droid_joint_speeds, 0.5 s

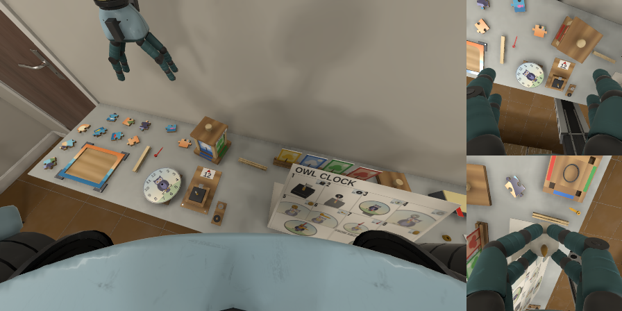R joints 92 139 -89 103 -90 93 -33, 111 -636 261, 0 2 -100, -100 6 0, 4, tips 20 -9 129, 19 11 129, -19 16 131, -19 -17 131. L joints 124 40 -110 81 -65 97 -52, 518 226 421, 0 0 -100, 0 -100 0, 112, tips 19 66 131, 19 -66 131, -19 -66 131, -19 66 131. Torso joints 785. Base. Head 0 60. Camera 118 -2 668, 50 0 -87, 0 -100 0

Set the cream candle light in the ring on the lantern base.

[0.26, -0.18, -0.57, -0.75, -0.11, -0.41, -0.36, 1.00, 0.000, 0.000, 0.000, 0.000, 0.000, 0.000, 0.000, 0.000, 0.000, 0.000, 0.000, 0.000, -0.01, 0.01, 0.00, 0.01, -0.01, -0.01, 0.00, 0.00, 0.000, 0.000, 0.000, 0.000, 0.000, 0.000, 0.000, 0.000, 0.000, 0.000, 0.000, 0.000, 0.007, 0.000, 0.000, 0.000, 0.00, 0.00]
